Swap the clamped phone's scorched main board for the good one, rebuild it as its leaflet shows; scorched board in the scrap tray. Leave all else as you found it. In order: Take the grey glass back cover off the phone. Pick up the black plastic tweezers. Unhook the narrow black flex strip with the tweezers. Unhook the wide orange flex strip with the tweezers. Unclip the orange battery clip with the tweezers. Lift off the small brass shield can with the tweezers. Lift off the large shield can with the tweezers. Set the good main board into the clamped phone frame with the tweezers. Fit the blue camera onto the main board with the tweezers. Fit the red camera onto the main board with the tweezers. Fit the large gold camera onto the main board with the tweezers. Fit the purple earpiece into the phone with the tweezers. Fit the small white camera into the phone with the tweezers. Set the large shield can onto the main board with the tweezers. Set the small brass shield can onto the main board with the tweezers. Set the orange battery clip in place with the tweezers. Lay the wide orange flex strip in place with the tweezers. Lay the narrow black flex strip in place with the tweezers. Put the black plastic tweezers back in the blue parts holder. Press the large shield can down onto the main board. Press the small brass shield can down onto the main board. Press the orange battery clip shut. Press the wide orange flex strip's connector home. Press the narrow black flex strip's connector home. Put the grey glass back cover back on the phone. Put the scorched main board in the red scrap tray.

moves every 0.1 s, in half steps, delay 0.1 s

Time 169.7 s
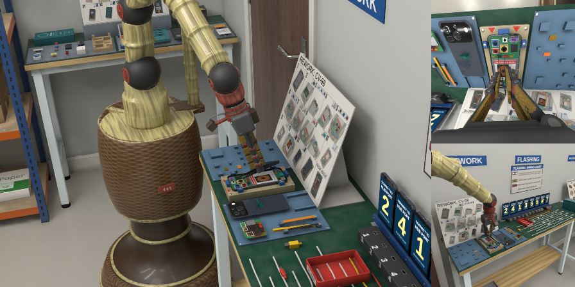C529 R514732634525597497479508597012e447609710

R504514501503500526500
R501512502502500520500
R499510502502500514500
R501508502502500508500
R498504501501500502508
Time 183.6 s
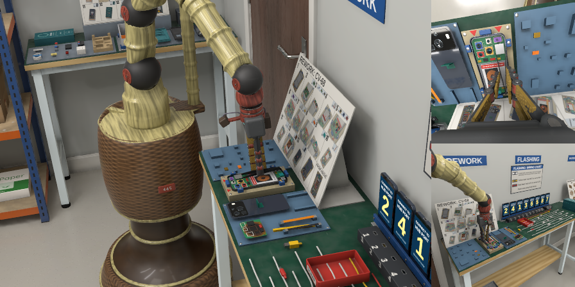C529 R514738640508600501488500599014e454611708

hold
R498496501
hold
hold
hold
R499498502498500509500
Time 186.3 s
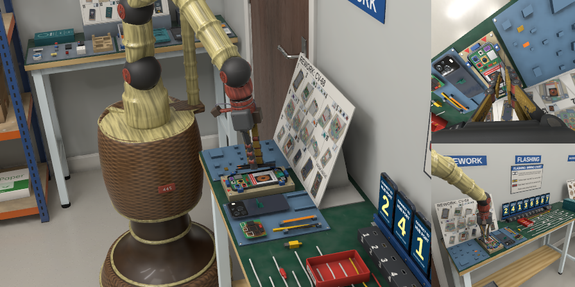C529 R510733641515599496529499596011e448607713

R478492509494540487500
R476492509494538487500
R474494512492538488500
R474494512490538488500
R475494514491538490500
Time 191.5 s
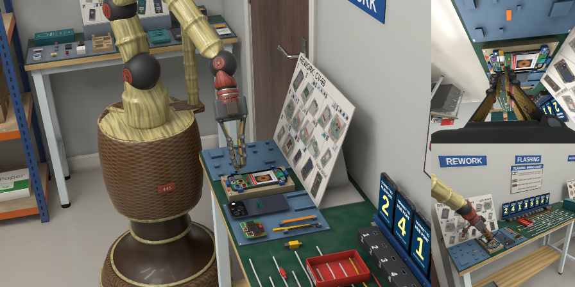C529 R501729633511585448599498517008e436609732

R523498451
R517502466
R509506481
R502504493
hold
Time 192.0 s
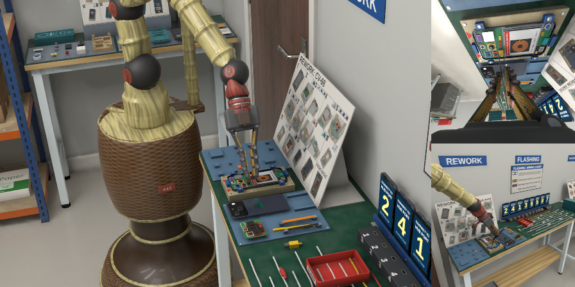C529 R508730621511584447599498517008e444612723

hold
R498496501
hold
hold
hold
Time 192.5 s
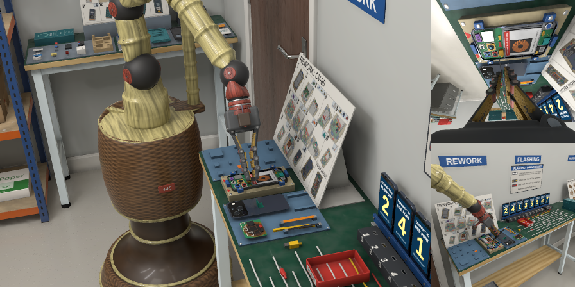C529 R508730621511584447599497517008e444613723

hold
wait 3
R496500501
R496504501
R496504501
R498502501500498500504
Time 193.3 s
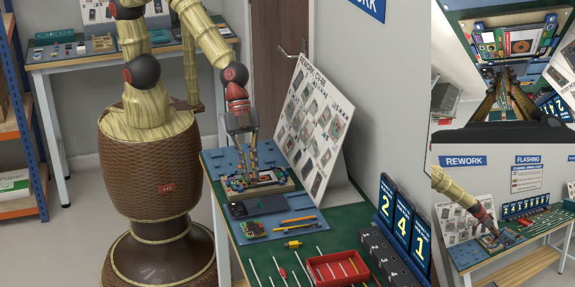C529 R508731621511584447599497517008e444613723

hold
hold
hold
hold
hold
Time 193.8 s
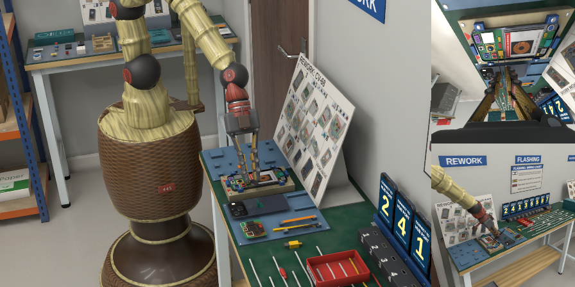C529 R508732620512584447598497518013e444613722

hold
hold
hold
R498492501
R497486503
R495482518498500499500
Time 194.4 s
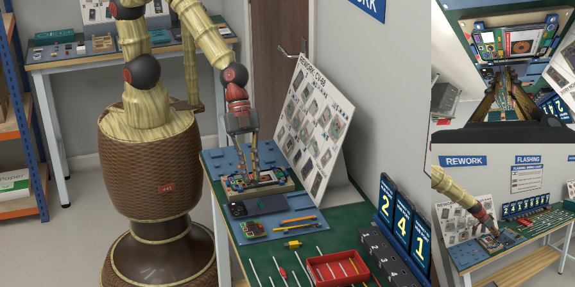C529 R508731620512584447598497518013e444613722

R492482536
R487486556496502499500
R485492571
R483500584496500501500
R482504589496500499500
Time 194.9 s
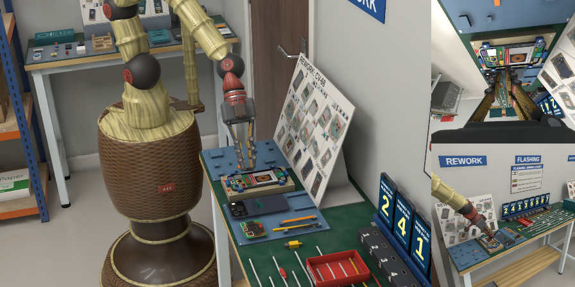C529 R505729634512582444599497517013e438612732

R484512580496500499500
R486516565
R490522545500500500500
R493524527500500500500
R496518514
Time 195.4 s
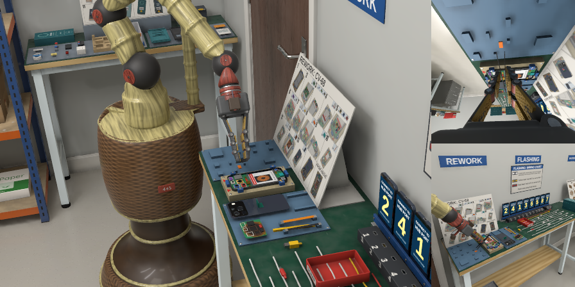C529 R502733651512580441599498517013e429614743

R497510505500500500500
hold
hold
hold
R497496503
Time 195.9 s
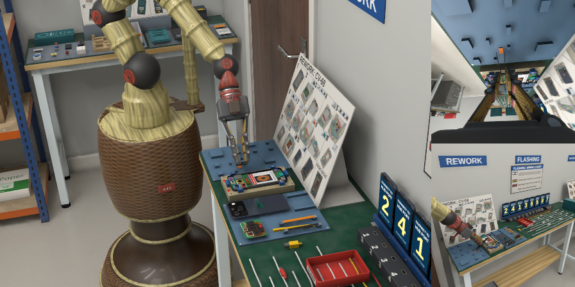C529 R502736652512580441599498517013e429616743

hold
hold
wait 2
R498500501
R498502501502500499500
R498504501
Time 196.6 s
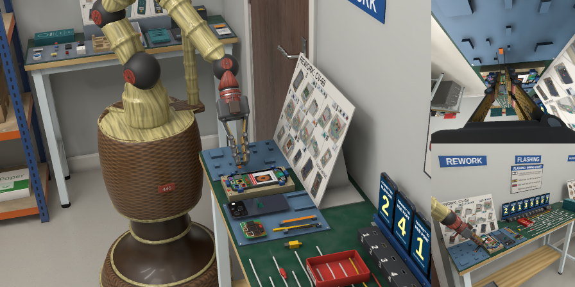C529 R502736652512580442599498517013e429616743

R498502501
hold
hold
R497498503500500500494
hold
hold
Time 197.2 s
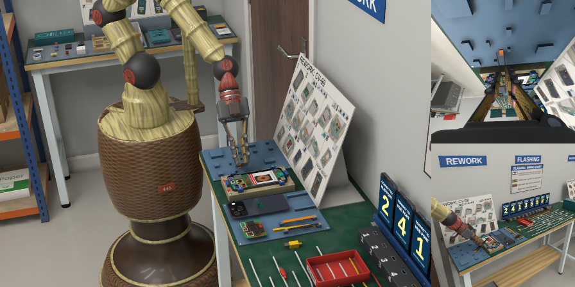C529 R502737652512581442599498517013e429616743

R498496501
hold
hold
R498496501
hold
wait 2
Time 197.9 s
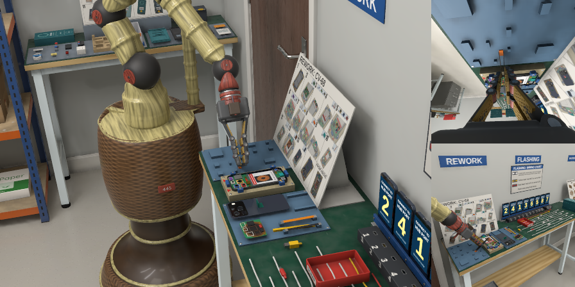C529 R502737652512581442599498517007e429616743

R498494501
R498488501
R498476499
R500466492
R502464470
R506468448
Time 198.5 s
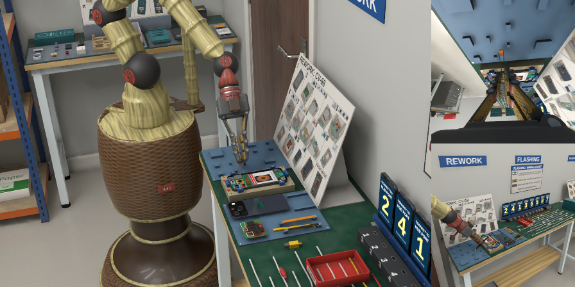C529 R502733651512581442598497517007e428614743

R511476430
R512484421
R510490426
R507494438498500499500
R505500453
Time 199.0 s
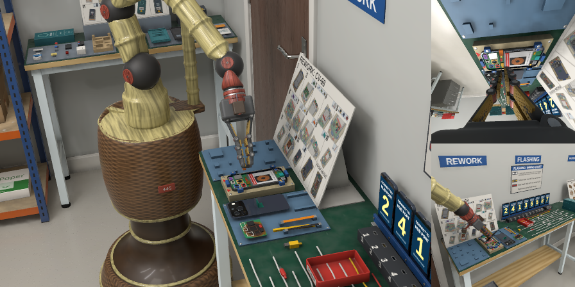C529 R505728633512581443599498517007e436612734

R503506468
R501506483
R498504494
hold
hold
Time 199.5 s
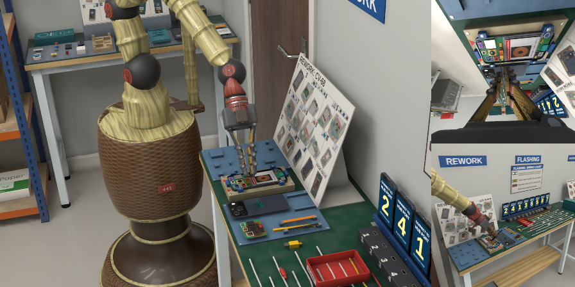C529 R506730625512581442598498517007e440614729

hold
hold
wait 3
R496500501
R496504501
R498504501
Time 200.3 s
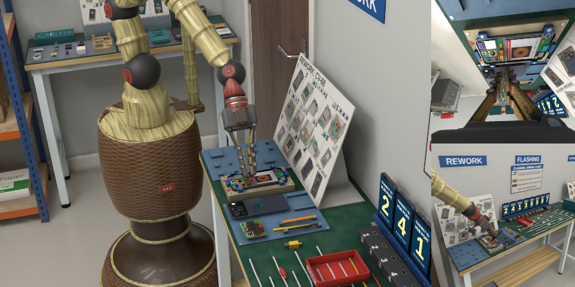C529 R506731625512580442598498517007e440615729

R499502502500500500505
hold
hold
hold
hold
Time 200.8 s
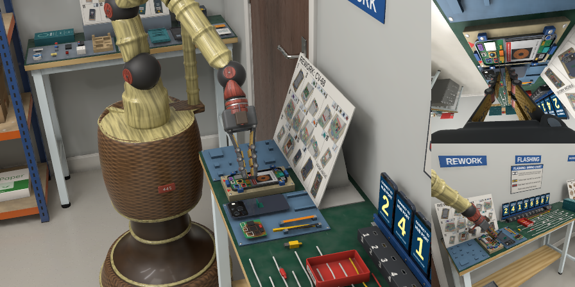C529 R506732625512580442598498517012e440615728

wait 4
R498492501
R498488501500498500500
R499488502502492499500
R499494504506484500500
R502496506509476504500
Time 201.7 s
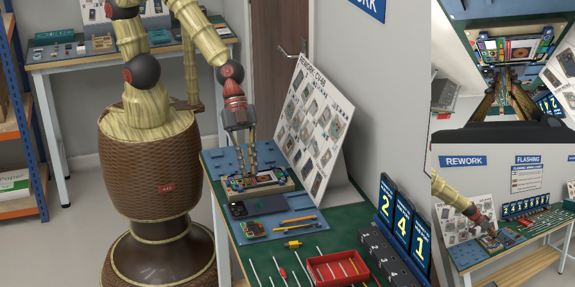C529 R506730626514581443598497521012e440614728

R504498507512470505500
R504496507512468505500
R504496507512466505500
R505496509512464507500
R507496508512462507500
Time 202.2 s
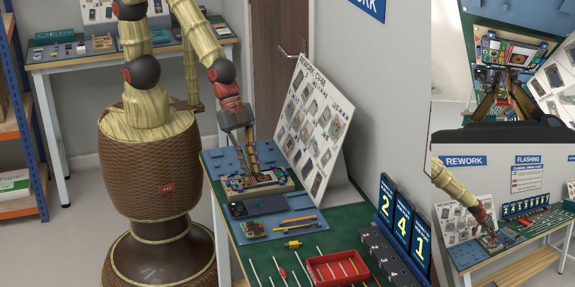C529 R508730627525588460586499551012e442604721

R509496510513460509500
R509496510513458509500
R509496510514458511500
R509500510512458511500
R509500510510458512500
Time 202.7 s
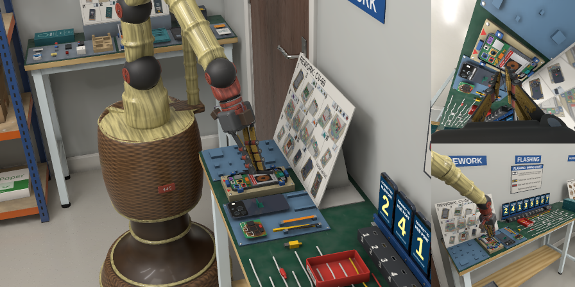C529 R511730629528594479564498577012e443605716

R509500510508458514500
R509500510506460515500
R509502510505460515500
R509502510504460513500
R509502510504460513500
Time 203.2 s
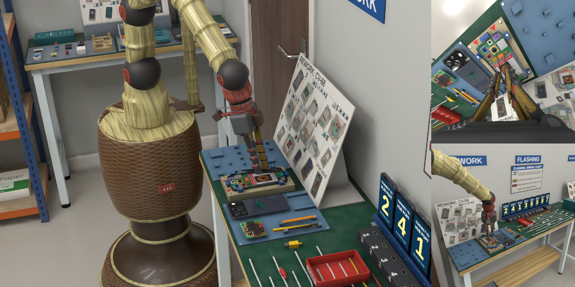C529 R514732632520598494530499595012e449608710

R507506510503460516500
R507508508501460516500
R506508507500462515500
R504506505500468513500
R501504504498478509500
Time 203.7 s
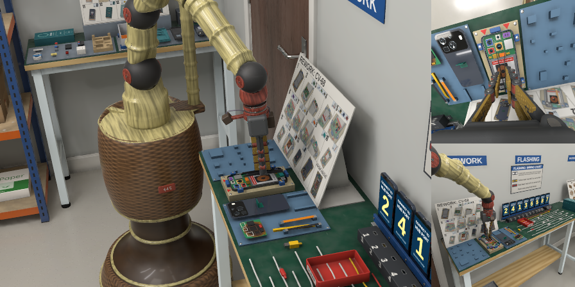C529 R516734634506600501494499600012e455611705

hold
hold
R496498501499500498500
R498500501501494502500
R498502501499488504500
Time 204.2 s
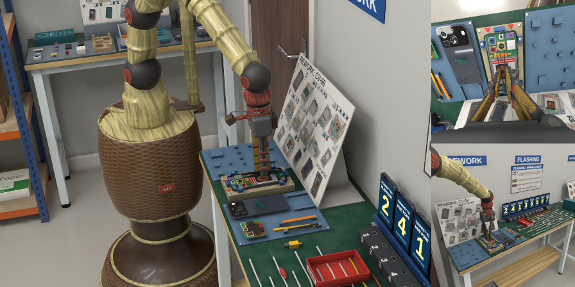C529 R516735634503600501486500599012e457612704

R501502502499488504500
R499502502499492502500
R498502501
R496504501
R498504501
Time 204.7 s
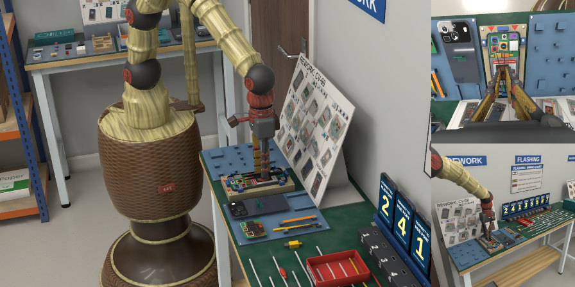C529 R517737634500600500479500598012e459613704

R499504502
R499504502
R498504501
hold
hold
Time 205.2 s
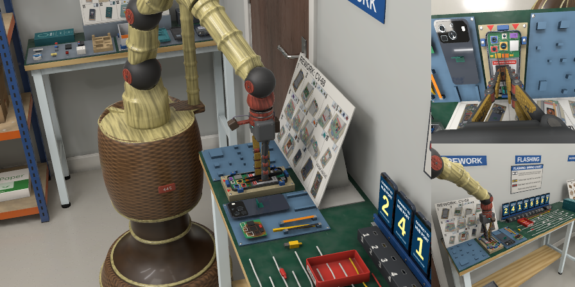C529 R517739634501600500479500598012e459614703

R496492501
R498486501
R505474490501500496500
R515468475503500489500
R528472454504502484500
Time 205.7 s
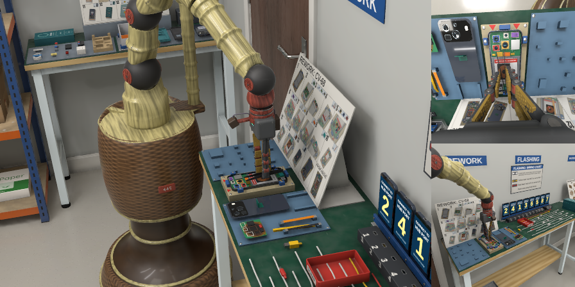C529 R519734631504600501479500598012e459614702

R537480441505502480500
R548484430505500476500
R550484421507502473500
R551484418507502473500
R550484416504502472500
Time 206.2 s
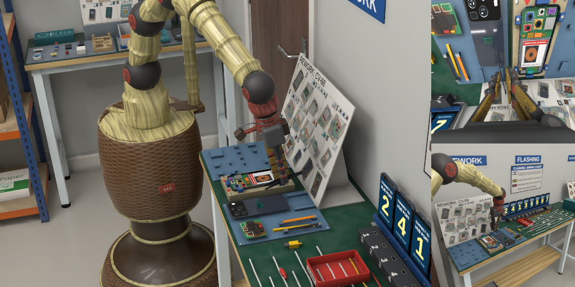C529 R530731614523597506480498598012e461620692

R549488419504502472500
R548492423505502474500
R542500431503502476500
R534506444502502479500
R522512462501502483500
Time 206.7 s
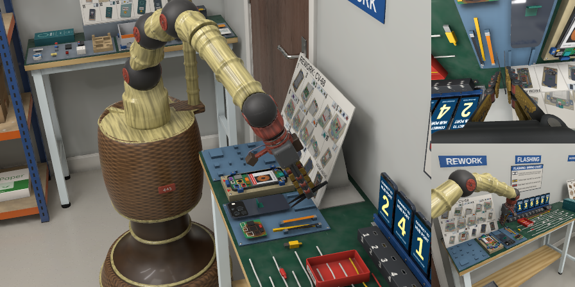C529 R544730592545589511481497598012e464637673

R512516478500502487500
R504514491500502492500
R499508498
R498500501499500496500
R496498501499500498500
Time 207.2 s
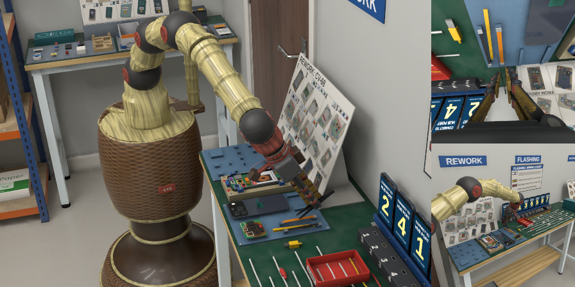C529 R546734589550586511482498598012e464641670

hold
hold
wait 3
R498498501499502498500
R498502501501502496500
R499502502
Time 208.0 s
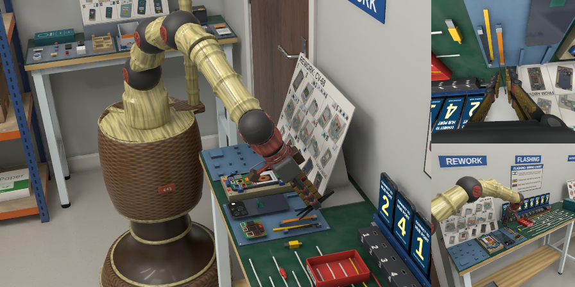C529 R546734589551585511482498598012e464641670

R499502502
R499500502
R497498503500500500494
hold
hold
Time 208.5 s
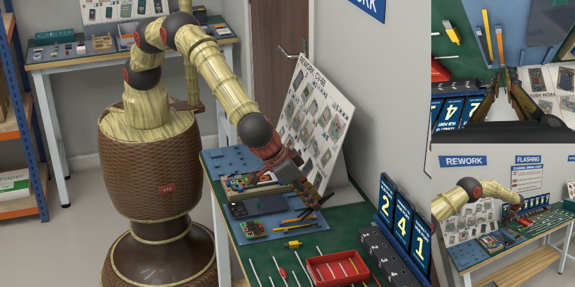C529 R546735589552585511482498598012e464641669

R498496501
hold
hold
hold
hold
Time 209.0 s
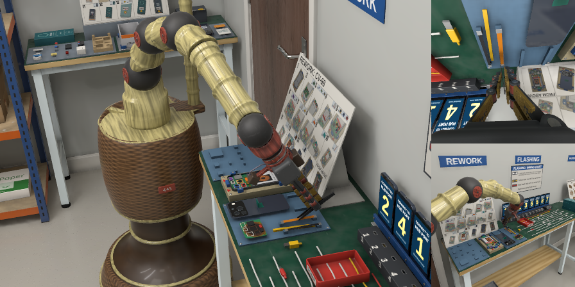C529 R546735589552585511482498598007e464642669

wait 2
R496492501
R497486503
R495474510
R490466524
R480468545
R471476565
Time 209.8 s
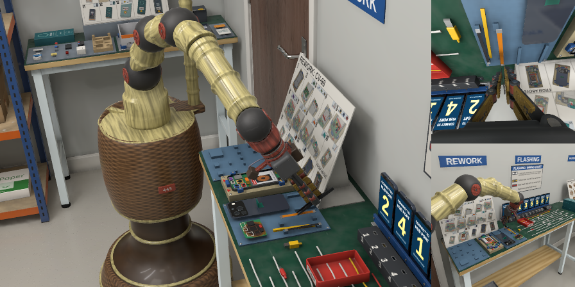C529 R545731591552585511483498598007e462638672

R464484582
R461490593
R460494599
R460496599
R460498597
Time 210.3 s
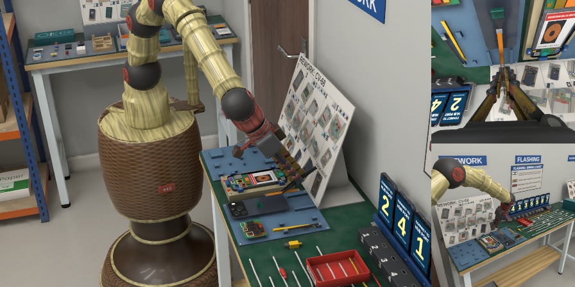C529 R536728613553584510483499599007e455622688

R461498593
R465496581502496501500
R470496569
R477502555
R483504541
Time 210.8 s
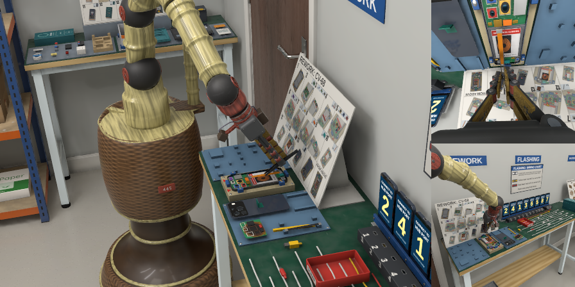C529 R527728636552585511482498598007e447612704

R490506522
R494504508
hold
hold
R499496502
